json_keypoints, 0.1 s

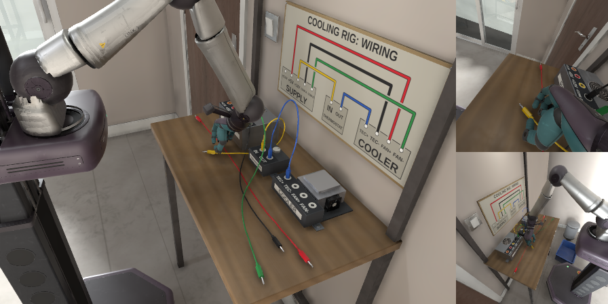R 454 142 34, -32 1 -95, 4 100 -1, 12, tips 17 28 106, 17 66 108, 6 43 74, -10 40 66, -21 39 60. Base. Camera 269 -743 660, 20 79 -58, 97 -25 0
{"arm": {"points": [491.9, 141.3, 147.9, 453.3, 126.2, 34.2, 454.7, 158.0, 34.0], "thumb": [17.3, 27.9, 106.4], "index": [17.5, 66.4, 107.8], "middle": [6.4, 43.1, 73.7], "ring": [-9.8, 39.9, 65.8], "little": [-21.5, 39.1, 59.8]}, "base": [0.0, 0.0, 0.000]}

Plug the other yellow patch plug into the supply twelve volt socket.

{"arm": {"points": [493.3, 141.1, 145.3, 453.6, 126.3, 31.9, 455.1, 158.2, 31.7], "thumb": [17.5, 27.5, 106.2], "index": [17.4, 66.7, 107.8], "middle": [6.4, 43.2, 73.9], "ring": [-9.8, 40.0, 65.9], "little": [-21.1, 39.1, 59.2]}, "base": [-0.1, 0.0, 0.000]}
